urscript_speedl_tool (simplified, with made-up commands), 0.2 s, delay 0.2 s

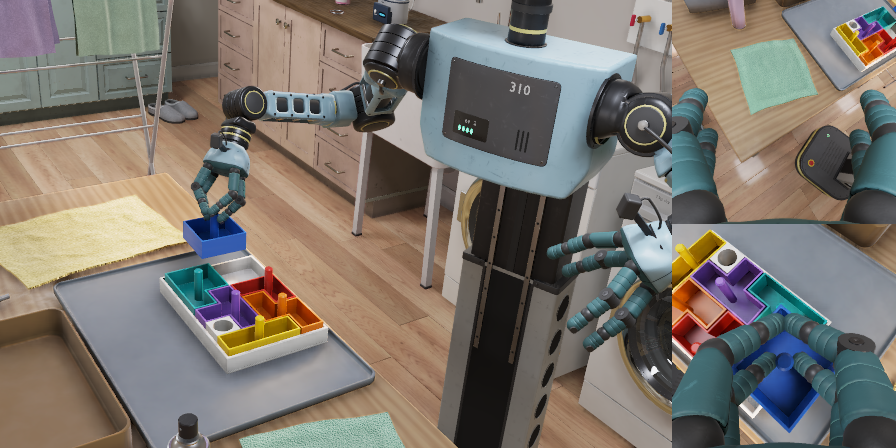R -186 694 1383, -20 74 -65, -96 -1 29, 0, tips 19 -6 131, 19 7 131, -19 14 131, -19 -13 131. L 323 512 853, -73 67 13, 2 -16 99, 112, tips 19 66 131, 19 -66 131, -19 -66 131, -19 66 131. Base. Camera 1719, 3 45 89, 100 -6 0

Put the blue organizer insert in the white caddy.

right: speedl(in_tool([-0.052, -0.041, 0.055, 0.00, 0.00, 0.00]), a=5)
right: rq_move(254)
right: set_thumb([0.000, 0.000, 0.000])
right: set_index([0.000, 0.000, 0.000])
right: set_middle([0.000, 0.000, 0.000])
right: set_ring([0.000, 0.000, 0.000])
left: speedl(in_tool([-0.002, 0.000, -0.002, 0.00, 0.00, 0.00]), a=5)
left: rq_move(0)
left: set_thumb([0.000, 0.000, 0.000])
left: set_index([0.000, 0.000, 0.000])
left: set_middle([0.000, 0.000, 0.000])
left: set_ring([0.000, 0.000, 0.000])
set_base([0.000, 0.000, 0.00])
